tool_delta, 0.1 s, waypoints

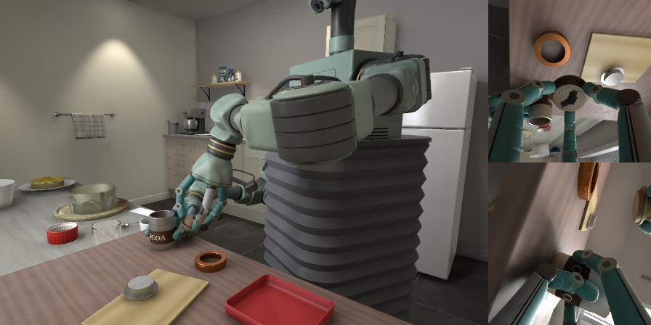R -181 316 730, -17 34 -92, -39 -89 -26, 57, tips 0 27 103, 9 8 148, -61 35 147. L -104 223 617, -35 94 0, 20 8 -98, 45, tips 0 29 146, 27 -16 147, -27 -16 147. Base. Camera 341, 0 16 99, 100 0 0

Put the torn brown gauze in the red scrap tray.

R500500500500499501485t500500502i491501496m510494502 L550593485498500500486t500489496i483510493m518510493 B501500500
